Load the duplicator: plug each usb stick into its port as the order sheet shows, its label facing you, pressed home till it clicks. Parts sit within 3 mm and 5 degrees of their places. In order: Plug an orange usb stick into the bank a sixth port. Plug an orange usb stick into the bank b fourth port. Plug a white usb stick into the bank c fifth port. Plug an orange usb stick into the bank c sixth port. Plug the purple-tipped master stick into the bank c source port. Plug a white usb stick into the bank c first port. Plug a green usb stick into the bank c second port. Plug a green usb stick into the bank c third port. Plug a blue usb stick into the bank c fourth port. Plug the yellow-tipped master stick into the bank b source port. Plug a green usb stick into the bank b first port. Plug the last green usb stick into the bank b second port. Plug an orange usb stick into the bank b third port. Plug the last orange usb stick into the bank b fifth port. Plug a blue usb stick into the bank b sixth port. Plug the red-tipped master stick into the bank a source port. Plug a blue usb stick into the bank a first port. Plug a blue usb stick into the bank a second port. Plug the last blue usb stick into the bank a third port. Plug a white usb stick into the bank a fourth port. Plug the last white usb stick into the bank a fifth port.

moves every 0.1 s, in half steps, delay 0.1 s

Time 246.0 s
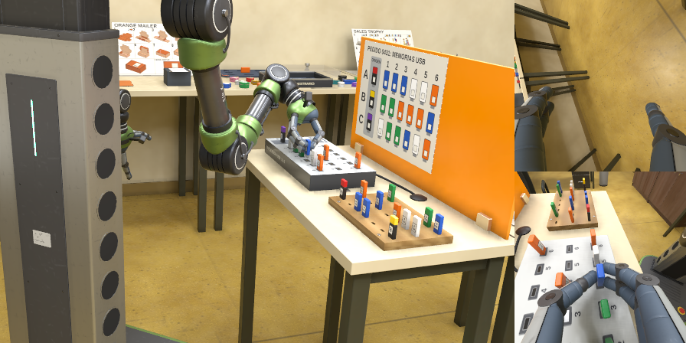C518 R540606628511563423403490478003t500489644i512510646m488510646e484604596 L407642704527569567474572436126t500575645i512426647m488426647e365612600

R501516496i500481491m500480490
R500516497
R499518499
R499522499
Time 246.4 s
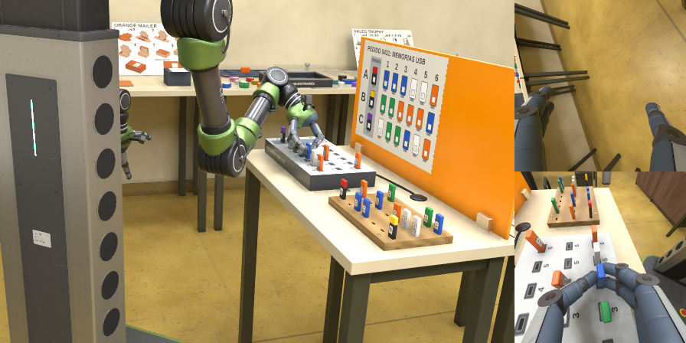C518 R540608628513564424403491476003t500490644i512510646m488510646e483605594 L407642704527569567474572436126t500575645i512426647m488426647e365611600

R499524499
hold
R500506497
R499496499
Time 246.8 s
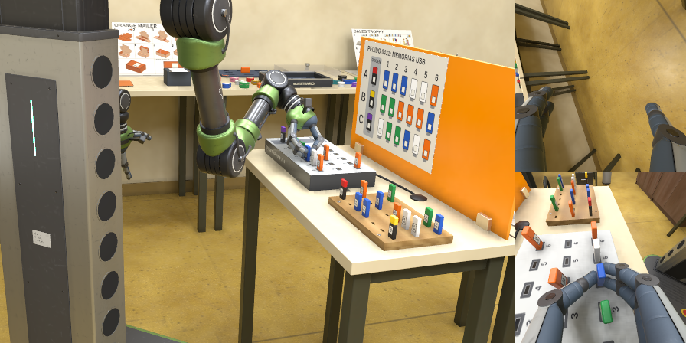C518 R540610628513564424403491476003t500490644i512510646m488510646e483605593 L407642704527569567474572436126t500575645i512426647m488426647e365611600

hold
R499496499
hold
R499496499
hold
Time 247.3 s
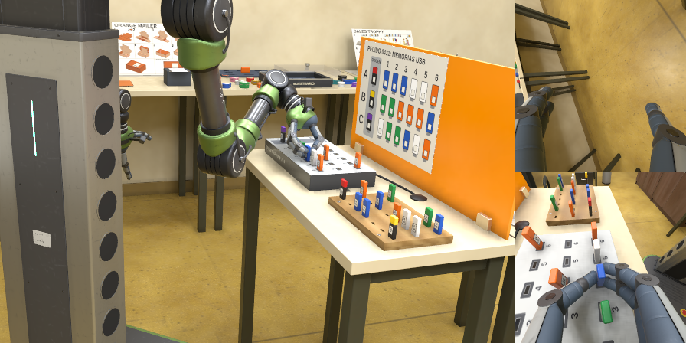C518 R540610628513564424403491476003t500490644i512510646m488510646e483606593 L407642704527569567474572436126t500575645i512426647m488426647e365612600

hold
R499498499t500512494i500490496m500490496
Rt500499500i500499500m500499500
Rt500499500i500501500m500501500
R500496500t500498500i500503500m500503500
R501484499t500498500i500504500m500504500
R500468497
R499444499
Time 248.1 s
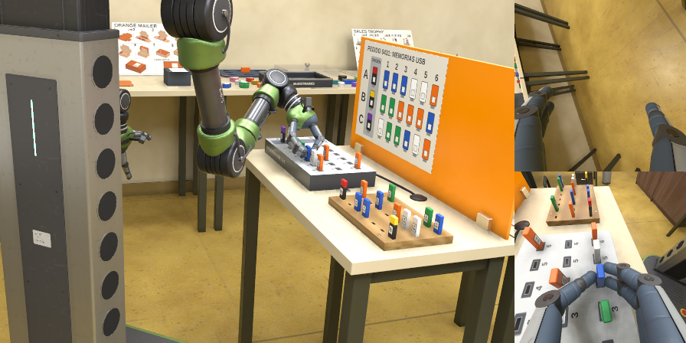C518 R540609628513564424403491476009t500487644i512513646m488513646e483605593 L407642704527569567474572436126t500575645i512426647m488426647e365612600

R500430494t500498500i500502500m500502500
R508432472t500497501i500502500m500502500
R518444442500498497500
R529466408t500498501
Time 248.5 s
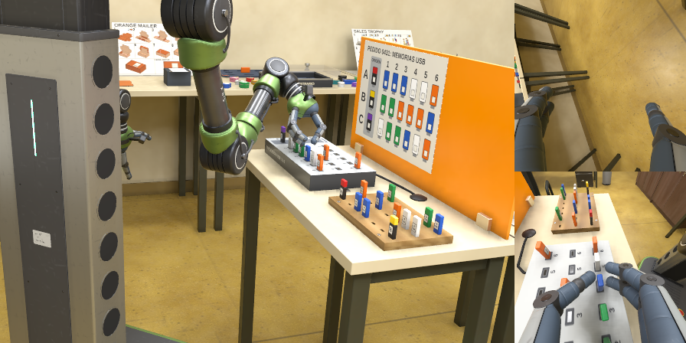C518 R540600627513564424403491476014t500484644i512516646m488515646e484604596 L407642704527569567474572436126t500575645i512426647m488426647e365612600

R536484381500496494500m500501500
R541496367500496494500
R543502360500494494500
R543504360500494494500
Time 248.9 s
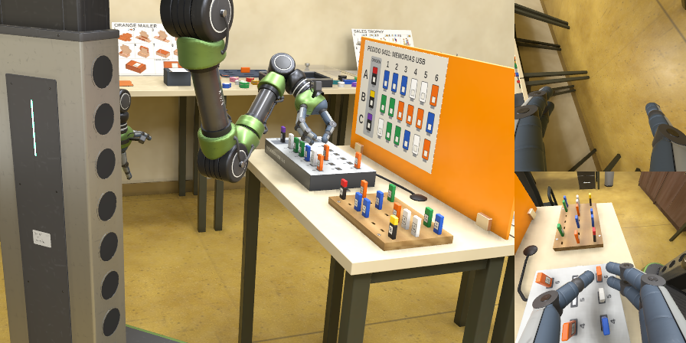C518 R546596610515564425404493474017t500483645i512516646m488516646e483607587 L407642704527569567474572436126t500575645i512426647m488426647e365612600

R541506358500494494500
R541506358500494494500
R541506358500494492500
R543506360
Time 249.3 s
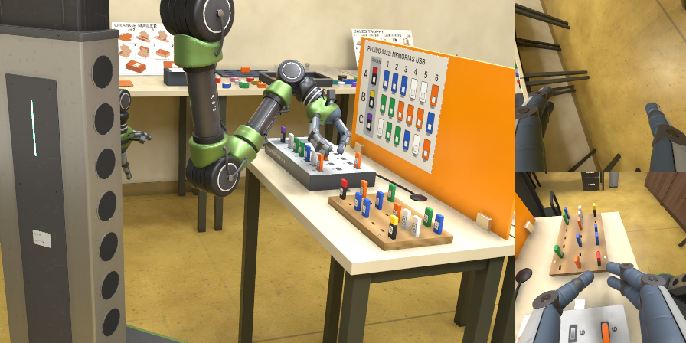C518 R553597588519564426404496471017t500483645i512517646m488517646e478611573 L407642704527569567474572436126t500575645i512426647m488426647e365612600

R544506358500494492500
R544506358
R544506358501494493500
R543506360501494493500
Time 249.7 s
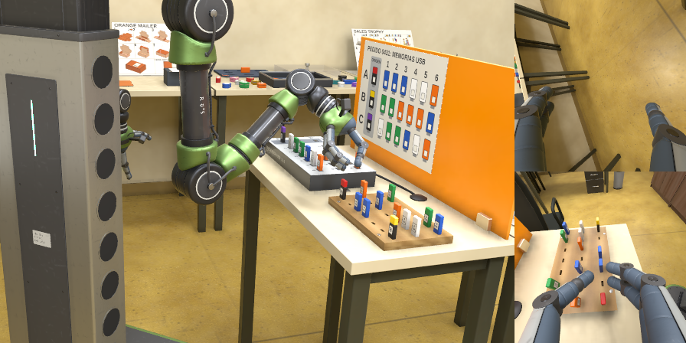C518 R560598566523564427405499469017t500483645i512517646m488517646e470612564 L407642704527569567474572436126t500575645i512426647m488426647e365612600

R541506358501494493500
R541506358500494494500
R543506360499494493500
R541510367
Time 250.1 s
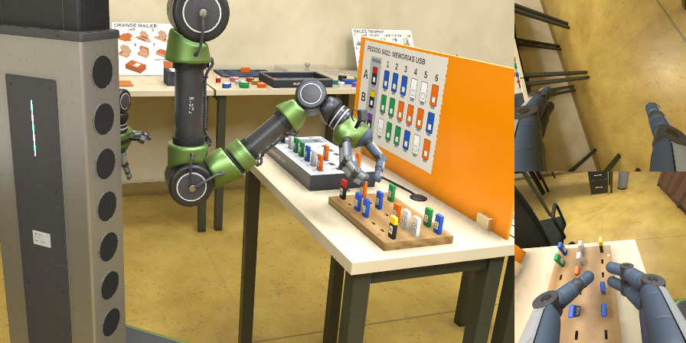C518 R567599544527564428406502466017t500483645i512517646m488517646e465612562 L407642704527569567474572436126t500575645i512426647m488426647e365612600

R539518381499498493500
R530536409497500494500
R521554439
R510564467497500497500
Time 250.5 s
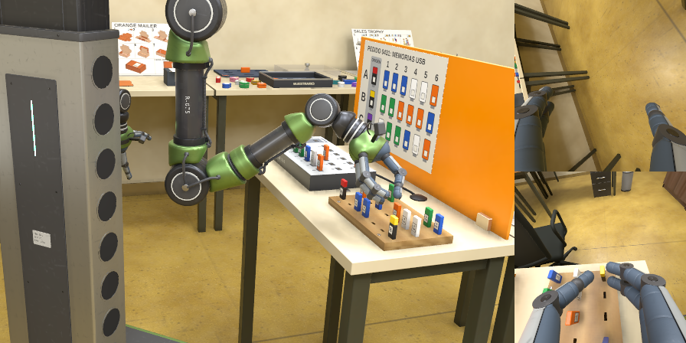C518 R573602524530562428407504465017t500483645i512517646m488517646e466612563 L407642704527569567474572436126t500575645i512426647m488426647e365612600

R503562486
R500552494
R499538499
R499522499
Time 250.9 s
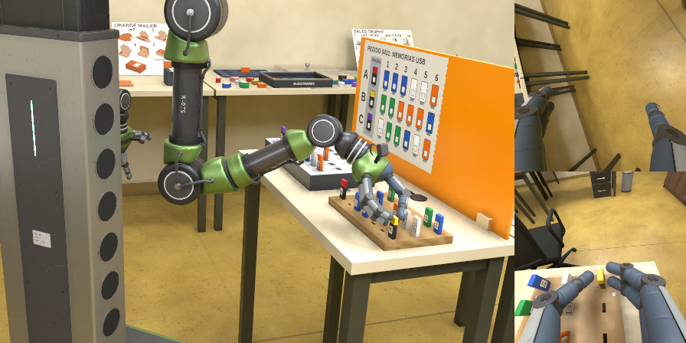C518 R575612520531561427407505465017t500483645i512517646m488517646e462611563 L407642704527569567474572436126t500575645i512426647m488426647e365612600

hold
R499504499
hold
hold
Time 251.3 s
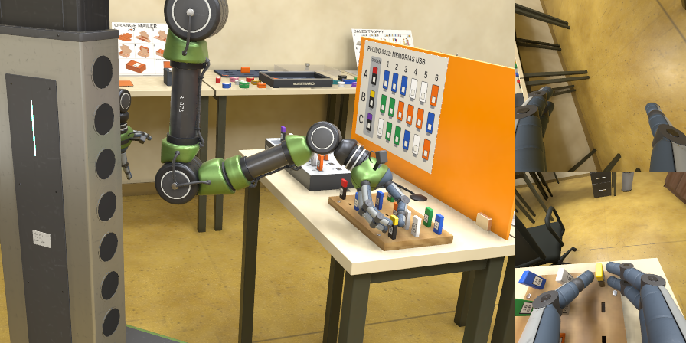C518 R575614520531561427407505465017t500483645i512517646m488517646e461611564 L407642704527569567474572436126t500575645i512426647m488426647e365612600

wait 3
R499500499
hold
hold
R499502496t500502500i500499500m500499500
R499504496t500505498i500497499m500497499
Rt500505500i500496500m500496500
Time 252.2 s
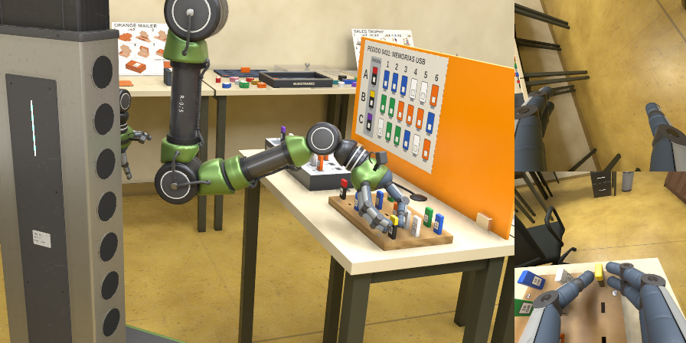C518 R575615520531561427407505465016t500483645i512516646m488516646e460611564 L407642704527569567474572436126t500575645i512426647m488426647e365612600

Ri500496500
Rt500503501i500497501m500497501
Ri500496500m500496500
Rt500503499i500498499m500498499
